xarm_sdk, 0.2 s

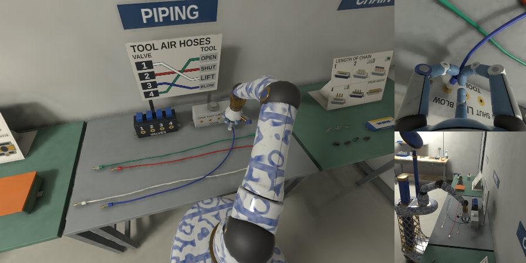R 602 -208 885, 11 -1 -99, 0 100 -1, 2, tips 0 -11 133, 8 6 133, -4 6 132. Base. Camera 15 132 1605, 63 -16 -76, -25 -97 0
arm.set_servo_cartesian([602.0, -208.3, 884.7, -179.2, 6.3, 179.9])
arm.set_gripper_position(14)
arm.move_thumb(0.0, -10.7, 132.9)
arm.move_index(7.8, 6.1, 132.6)
arm.move_middle(-3.7, 6.0, 132.1)
base.move(0.0, 0.0, 0.0)

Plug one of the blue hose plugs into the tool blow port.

arm.set_servo_cartesian([610.5, -208.1, 884.7, -179.3, 12.0, 180.4])
arm.set_gripper_position(0)
arm.move_thumb(0.0, 0.3, 125.9)
arm.move_index(-4.2, -1.9, 122.6)
arm.move_middle(5.3, -3.0, 122.1)
base.move(-0.1, 0.0, 0.0)
